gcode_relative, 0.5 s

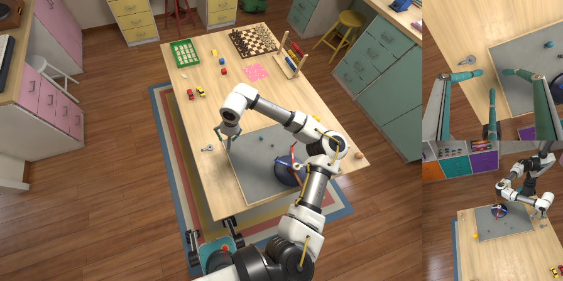R 574 -207 140, -1 -1 -100, -76 -65 1, 53, tips 0 -33 199, 29 16 199, -29 16 199. Base. Camera 263 -27 927, 40 -12 -91, -31 -95 -1

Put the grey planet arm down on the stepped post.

G91 G1 X37.7 Y52.4 Z-75.4 A-0.1 B0.0 C-8.3 S53.0
